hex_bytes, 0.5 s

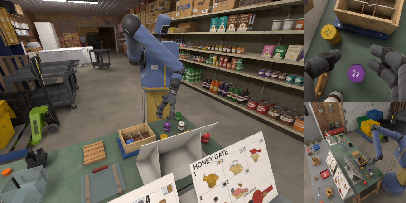R 72 552 854, -33 87 -37, -61 10 78, 51, tips 0 -38 176, 15 36 178, -15 36 178. Base. Camera 1485, -1 44 90, 100 2 0

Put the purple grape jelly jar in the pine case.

56180D8387857DF8C9A9E800800800800800800800800800800800800
